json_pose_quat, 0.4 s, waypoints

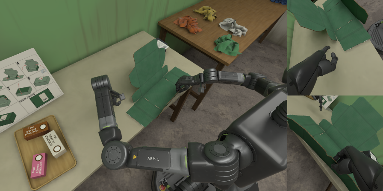R 447 -96 836, 8 5 -100, 84 53 9, 0, tips 16 42 124, 21 56 126, 1 51 124, -13 49 122, -27 50 109. L 526 342 872, -16 30 -94, -42 84 34, 0, tips 38 -83 86, 27 -143 97, 5 -41 64, -10 -38 58, -21 -38 55. Base. Camera 62 534 1644, 46 -40 -79, -55 -83 10
{"right": {"position": [0.447, -0.096, 0.836], "rotation": [0.022, 0.482, 0.875, 0.041], "gripper": 0.000, "thumb": [0.016, 0.042, 0.124], "index": [0.021, 0.056, 0.126], "middle": [0.001, 0.051, 0.124], "ring": [-0.013, 0.049, 0.122], "little": [-0.027, 0.050, 0.109]}, "left": {"position": [0.526, 0.342, 0.872], "rotation": [0.041, 0.229, -0.958, -0.169], "gripper": 0.000, "thumb": [0.038, -0.083, 0.086], "index": [0.027, -0.143, 0.097], "middle": [0.005, -0.041, 0.064], "ring": [-0.010, -0.038, 0.058], "little": [-0.021, -0.038, 0.055]}, "base": [0.000, 0.000, 0.000]}

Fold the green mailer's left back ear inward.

{"right": {"position": [0.447, -0.096, 0.825], "rotation": [0.021, 0.481, 0.875, 0.040], "thumb": [0.021, 0.081, 0.100], "index": [0.019, 0.032, 0.114], "middle": [0.005, 0.041, 0.119], "ring": [-0.013, 0.049, 0.121], "little": [-0.028, 0.051, 0.109]}, "left": {"position": [0.526, 0.343, 0.872], "index": [0.027, -0.144, 0.097], "ring": [-0.010, -0.037, 0.059]}}
